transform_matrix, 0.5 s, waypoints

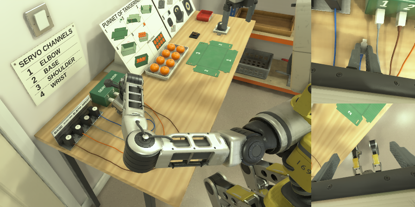R 457 -67 279, 0 0 -100, 0 -100 0, 110. L 474 455 20, 37 20 -91, 49 -87 0, 13. Base. Camera -168 590 711, 63 -29 -72, -45 -89 -4
right matrix: 1.000 0.001 0.000 0.457 0.001 -1.000 0.000 -0.067 0.000 0.000 -1.000 0.279; gripper: 0.110
left matrix: 0.792 0.488 0.367 0.474 0.443 -0.873 0.205 0.455 0.420 0.001 -0.907 0.020; gripper: 0.013
base: 0.000 0.000 0.000

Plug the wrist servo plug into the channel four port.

right matrix: 1.000 0.001 0.000 0.457 0.001 -1.000 0.000 -0.067 0.000 0.000 -1.000 0.280
left matrix: 0.765 0.536 0.357 0.519 0.487 -0.844 0.225 0.415 0.422 0.002 -0.907 0.062; gripper: 0.000
